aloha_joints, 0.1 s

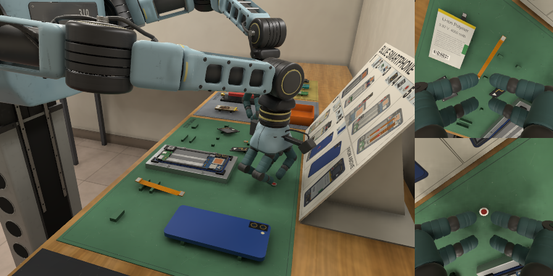R joints 85 -1 -99 45 -87 80 -14, 574 -7 3, 0 0 -100, -51 -86 0, 15, tips 19 -16 109, 19 16 109, -19 15 109, -19 -16 109. L joints 112 33 -123 89 -71 71 -12, 520 169 63, 0 0 -100, 50 -86 0, 12, tips 19 14 109, 19 -14 109, -19 -14 109, -19 14 109. Torso joints 656. Base. Camera 619 -554 349, -28 86 -42, 95 32 2
[1.947, 0.573, -2.142, 1.555, -1.232, 1.236, -0.211, 0.10, 0.019, 0.014, 0.109, 0.019, -0.014, 0.109, -0.019, -0.014, 0.109, -0.019, 0.014, 0.109, 1.490, -0.016, -1.732, 0.787, -1.518, 1.395, -0.236, 0.14, 0.019, -0.016, 0.109, 0.019, 0.016, 0.109, -0.019, 0.015, 0.109, -0.019, -0.016, 0.109, 0.656, 0.000, 0.000, 0.000]

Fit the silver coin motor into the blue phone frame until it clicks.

[1.947, 0.573, -2.142, 1.555, -1.232, 1.236, -0.211, 0.11, 0.019, 0.015, 0.110, 0.019, -0.014, 0.109, -0.019, -0.014, 0.110, -0.019, 0.014, 0.110, 1.477, -0.023, -1.737, 0.773, -1.523, 1.383, -0.242, 0.14, 0.019, -0.016, 0.109, 0.019, 0.016, 0.109, -0.019, 0.015, 0.109, -0.019, -0.015, 0.109, 0.656, 0.000, 0.000, 0.000]
